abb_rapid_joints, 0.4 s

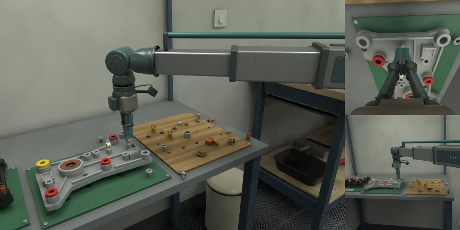R joints 45 90 176 176 -1 -90 -46, 619 -580 85, -1 -1 -100, -2 100 -1, 0. Torso joints 657. Base. Camera 916 139 464, -50 -78 -38, -84 55 -1
MoveAbsJ [45.3,89.6,176.3,176.3,-0.8,-89.8,-46.3], vmax, fine, tool0;
g_MoveTo 0.0;
Set_torso [656.7];
Set_base [0.0,0.0,0.0];

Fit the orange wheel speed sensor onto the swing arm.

MoveAbsJ [43.2,88.0,154.6,154.6,-19.6,-99.4,-51.1], vmax, fine, tool0;
g_MoveTo 38.0;
Set_base [-0.1,0.0,0.0];
